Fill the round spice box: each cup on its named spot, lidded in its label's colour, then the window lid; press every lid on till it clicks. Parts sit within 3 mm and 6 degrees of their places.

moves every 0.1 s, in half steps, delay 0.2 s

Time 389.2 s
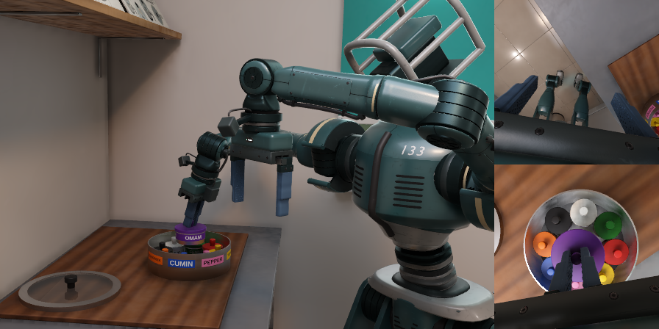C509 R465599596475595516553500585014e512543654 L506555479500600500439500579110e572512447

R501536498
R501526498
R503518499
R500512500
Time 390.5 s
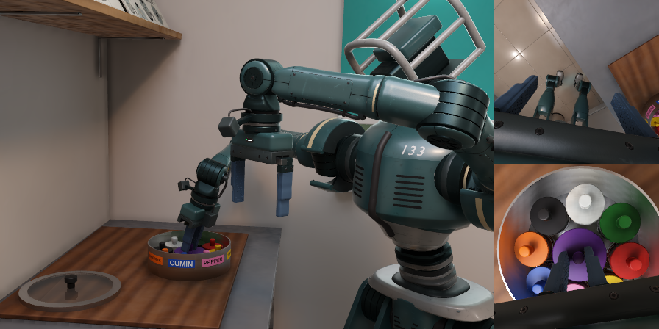C509 R464612596474595516553500585024e510543653 L506555479500600500439500579110e572512447

R501466503
R488444493500498500500
R469438476501494498500
R447450461500490496500
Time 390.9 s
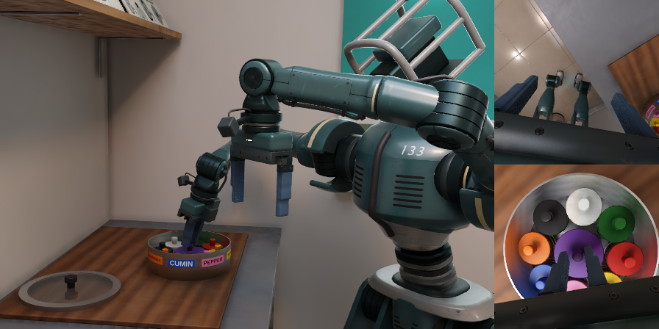C509 R464605596475596515553500585024e511543653 L506555479500600500439500579110e572512447

R429476447500488496500
R419496439500488496528
R418502436499488497500
R418500436499488497500e439514432
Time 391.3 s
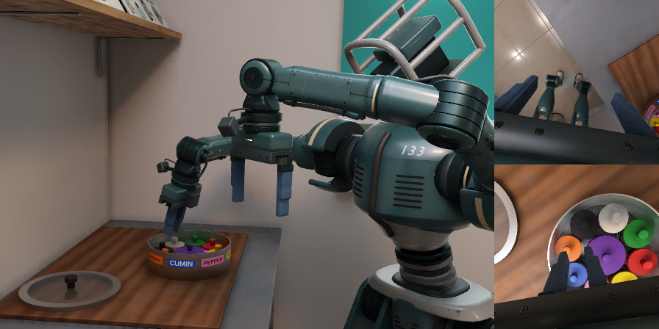C509 R449598585477597512545499589024e498548643 L506555479500600500439500579110e572512447

R417500438499488497500
R415500437499488497500
R417502438499488497500
R415500437498488499500
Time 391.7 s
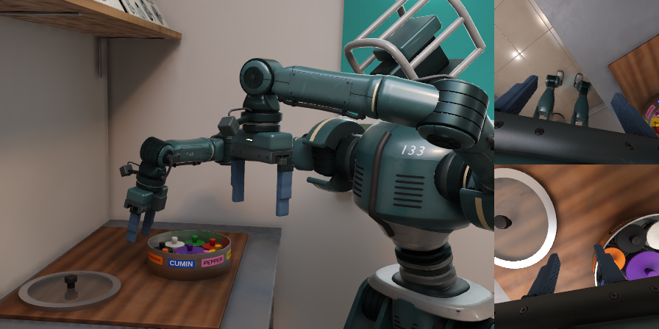C509 R431599571480597509537499593052e485551627 L506555479500600500439500579110e572512447

R415500437498488499500
R417502440499488497500
R419504443499490497500
R434510451500492500500
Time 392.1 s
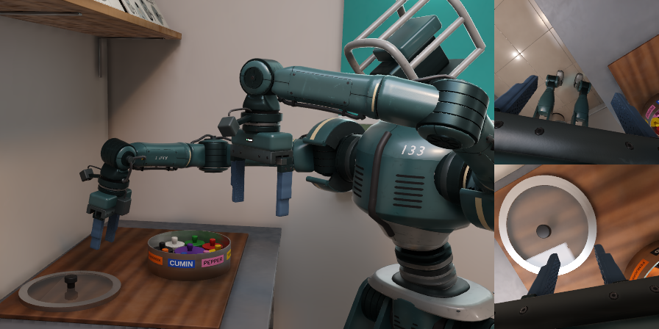C509 R413599557482598506528500596052e477552606 L506555479500600500439500579110e572512447

R455520467500492500500
R474522485
R486512497499498502500
hold
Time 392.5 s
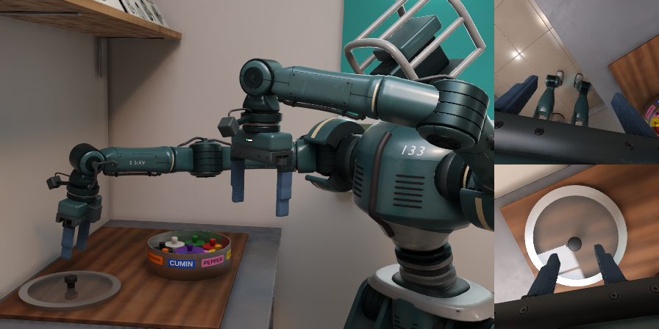C509 R403602550484599504523500597052e475552588 L506555479500600500439500579110e572512447

hold
R500500500
R500512500
R496536498
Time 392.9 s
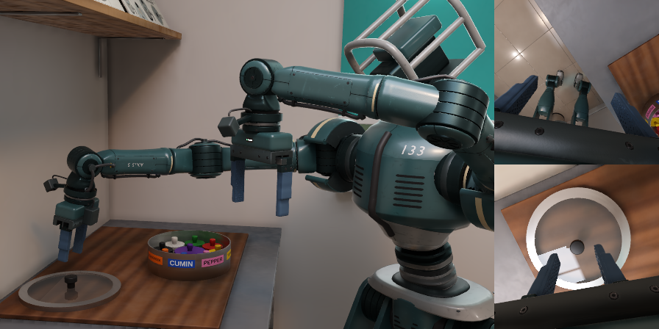C509 R403603550483598504523500597052e475552588 L506555479500600500439500579110e572512447

R496556498
R496566498
R498562499500500500490
R501548498
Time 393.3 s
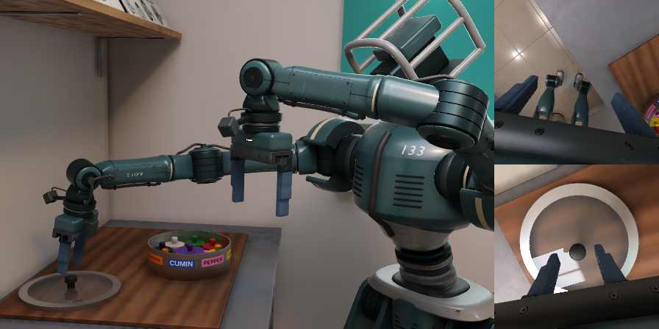C509 R402613549483598504523500597052e475557586 L506555479500600500439500579110e572512447

R500528500
R500512500
hold
hold
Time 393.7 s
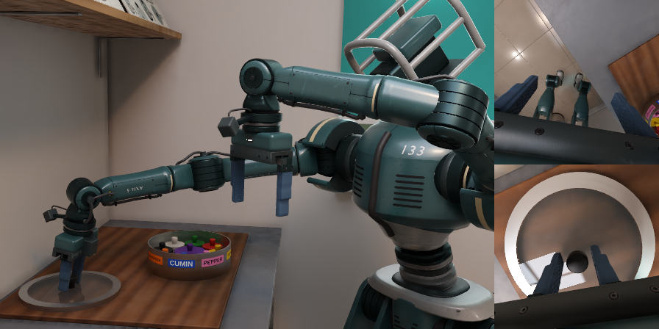C509 R402620549483598504523500597042e476560585 L506555479500600500439500579110e572512447

R500502500500500500460
R500502500500500500460
R501502503500500500467
hold
hold
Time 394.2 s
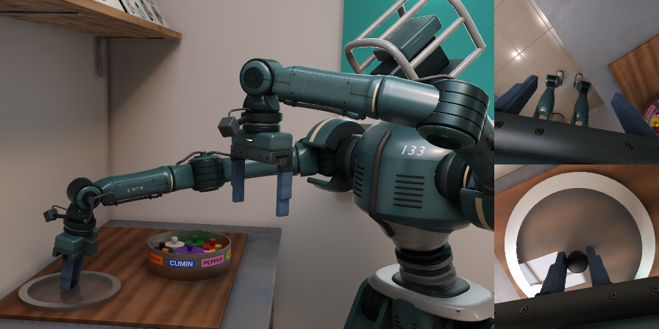C509 R402620549482598504523500597027e476560585 L506555479500600500439500579110e572512447

hold
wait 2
R500478500
R500448500
R500416500500502500500
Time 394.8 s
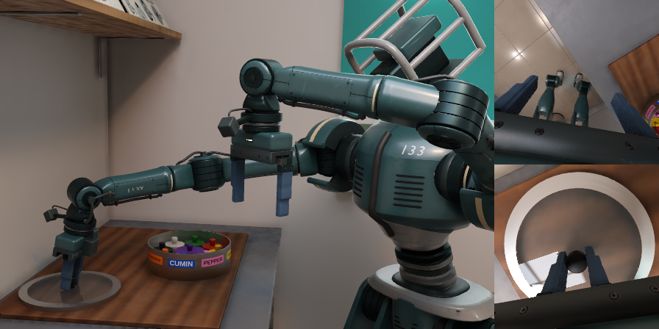C509 R402619549483598504523500597027e476559586 L506555479500600500439500579110e572512447

R501400503
R513398510500504500500
R528412522500506500500
R551446540
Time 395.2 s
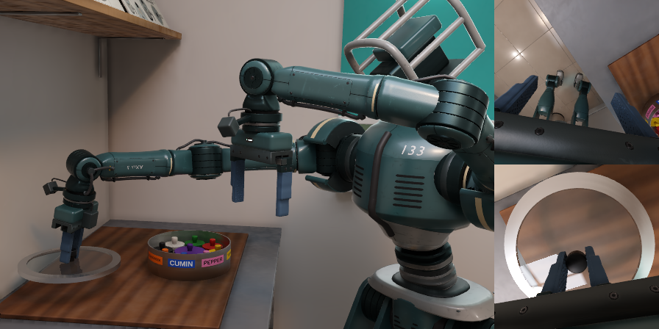C509 R403599550483598504525500597027e475551589 L506555479500600500439500579110e572512447

R571478555500504500500
R582498564
R586500565499504497500
R586502565499504497500
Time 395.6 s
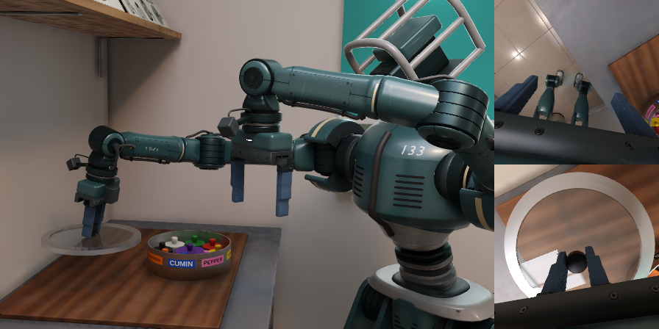C509 R417592561482598505527500596027e478550611 L506555479500600500439500579110e572512447

R588502566501504498500
R588502566501506498500
R586500563
R585500563499504497500
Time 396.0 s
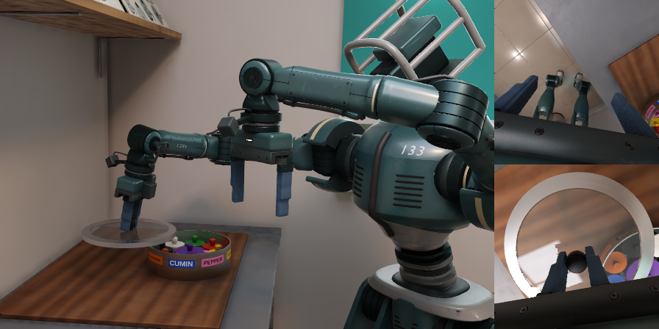C509 R436592575482598506531500595027e488549632 L506555479500600500439500579110e572512447

R586500565498504499500
R586500565500504500500
R581500561501504498500
R563500547501504498500
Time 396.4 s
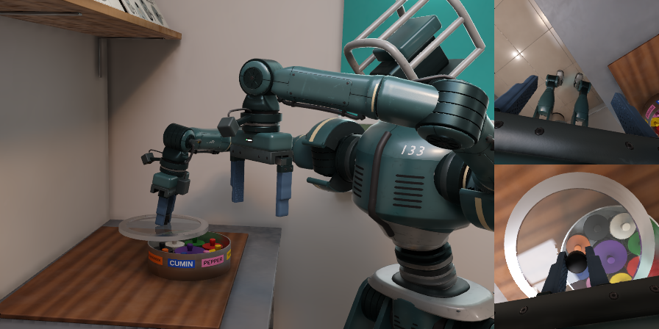C509 R454592589482598506533500594027e503545648 L506555479500600500439500579110e572512447

R545502533
R523502518
hold
hold
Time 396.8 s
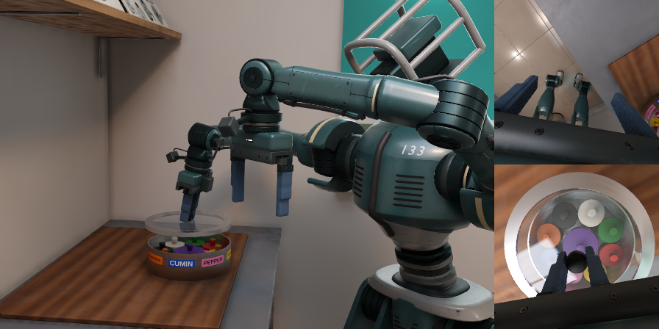C509 R464592597483598506535500594027e514542655 L506555479500600500439500579110e572512447

hold
hold
R503518497500500504500
R504536495501500507500e503506503
R503538497502500505500
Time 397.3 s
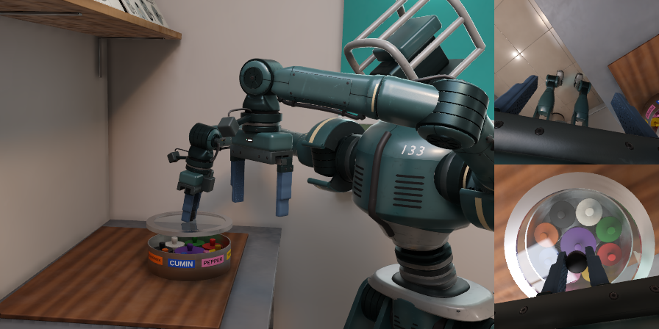C509 R464592596483598507535500594027e514542656 L506555479500600500439500579110e572512447

R502532496501500503500
R503526499
R502520501
R497510501
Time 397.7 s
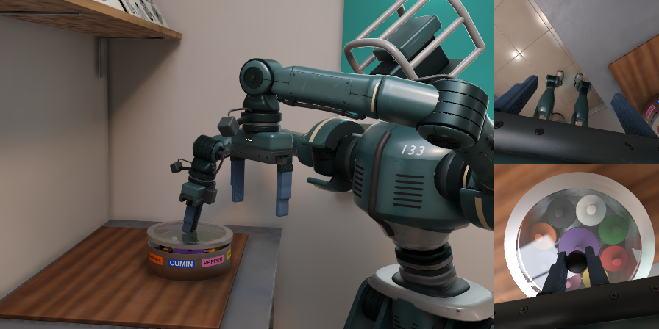C509 R465601596480598508535500594027e514543656 L506555479500600500439500579110e572512447

R496504500
R496506500497500497500
R497512501497500492500
R497518501
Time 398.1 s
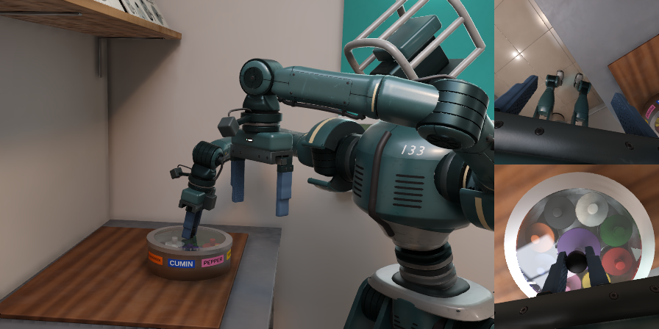C509 R464603596480598508535500594027e514543655 L506555479500600500439500579110e572512447

R498518499
R498524499
R497530501
R498534499499500497500
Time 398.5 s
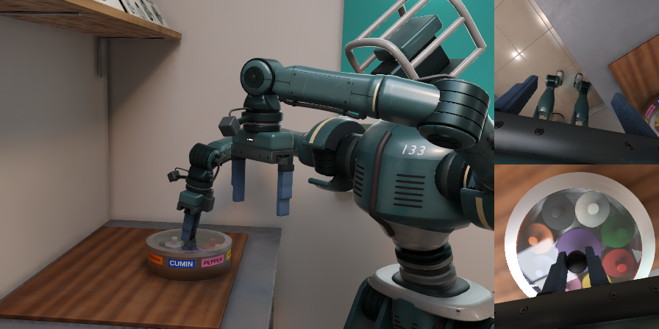C509 R464605596482598506535500594027e513543655 L506555479500600500439500579110e572512447

R498538499
hold
hold
R498522499
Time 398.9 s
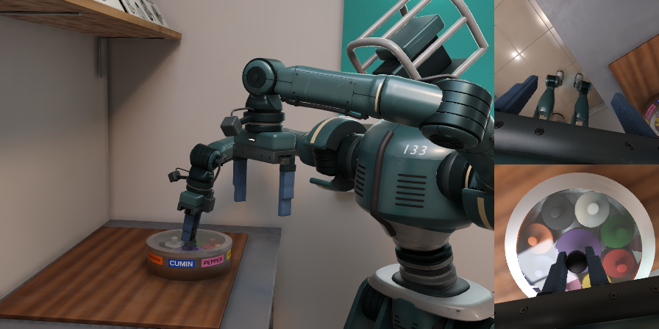C509 R464605596482598507535500593027e513543655 L507555479499600500439500579110e572512447

R498508499
R499500497
R499494497
hold
hold
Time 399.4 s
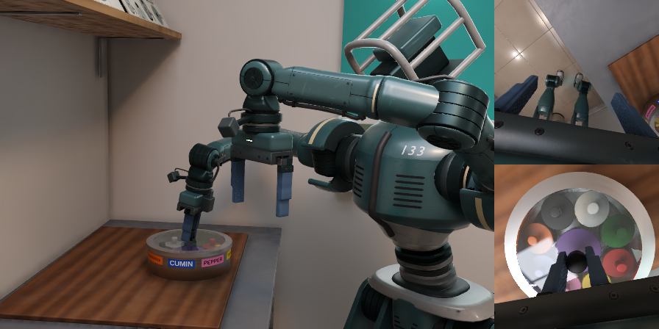C509 R464605596483598506535500593027e514543655 L506555479500600500439500579110e572512447

R499496497
R498500499500500500528
hold
hold
hold
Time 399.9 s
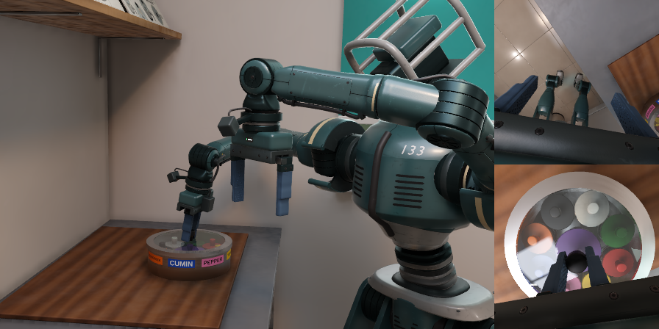C509 R464605596483598506536500593031e513543655 L506555479500600500439500579110e572512447

hold
hold
R501498498
R500480500
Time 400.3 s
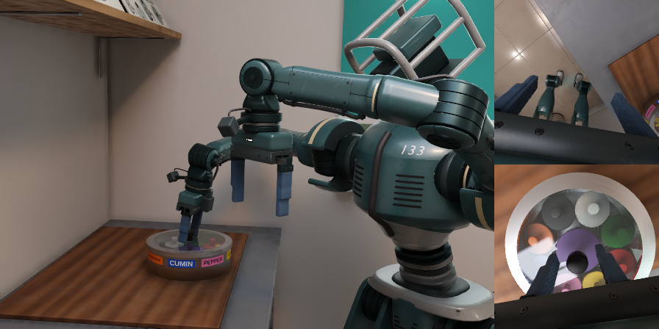C509 R464605596484598506535500593055e513543655 L506555479500600500439500579110e572512447

R500460500
R499436502
R500420506502500501525
R500414517
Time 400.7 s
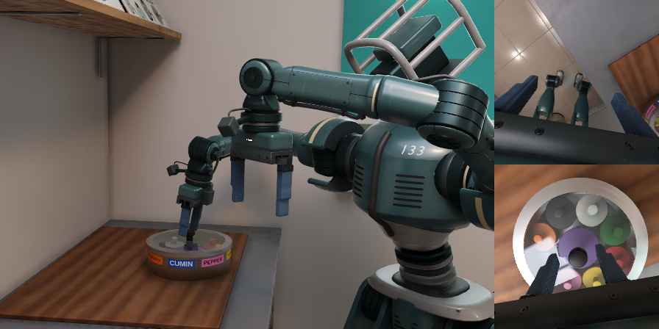C509 R464596596484598506535500594055e514542655 L506555479500600500439500579110e572512447

R502416527
R503422536e512506507
R502432538
R501450529
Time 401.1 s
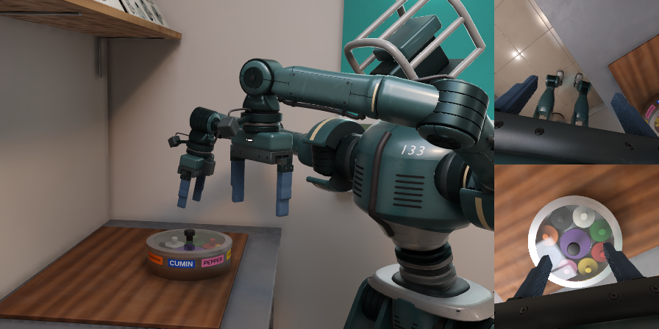C509 R464578602483598506535500594080e516543657 L506555479500600500439500579110e572512447

R501466520
R501484509
hold
hold
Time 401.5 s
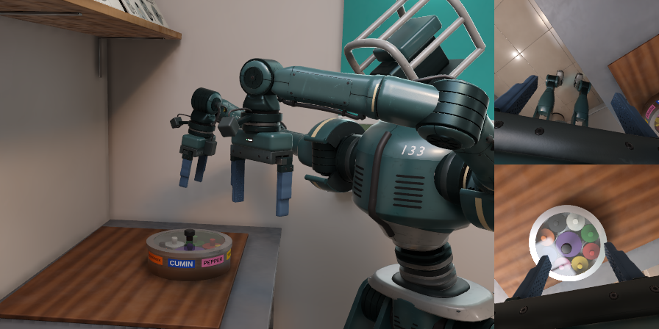C509 R465570606483598506535500594080e517543657 L506555479500600500439500579110e572512447

hold
R500500500
hold
hold
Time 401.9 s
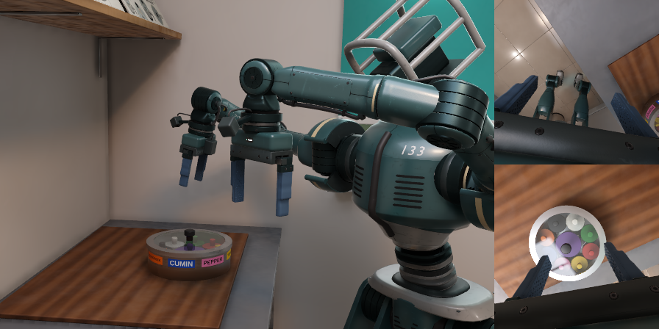C509 R465570606483598506535500594080e517543657 L506555479500600500439500579110e572512447

hold
hold
hold
hold
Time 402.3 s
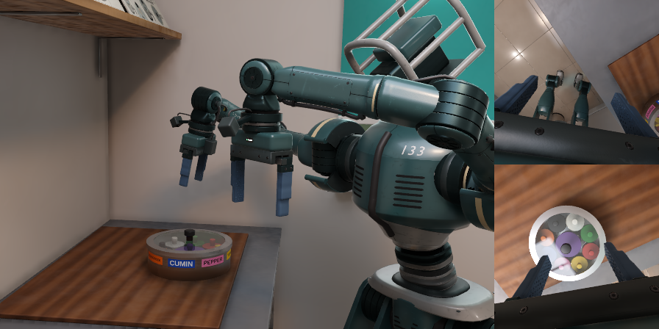C509 R465570606483598506535500594080e517543657 L506555479500600500439500579110e572512447

done
